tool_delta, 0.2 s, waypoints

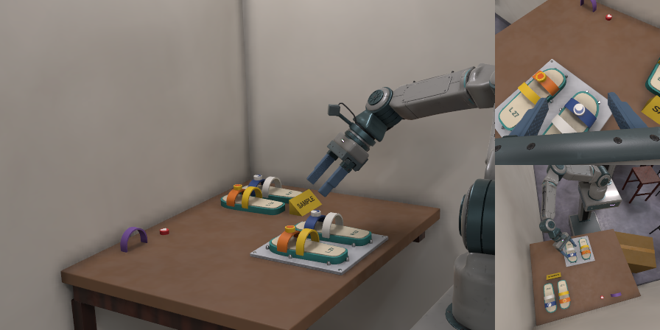R 133 541 1732, -69 72 -13, -19 -1 98, 85. Base. Camera 665, -1 27 96, 100 5 0

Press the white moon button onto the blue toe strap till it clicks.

R510500469500500500524 B500500500
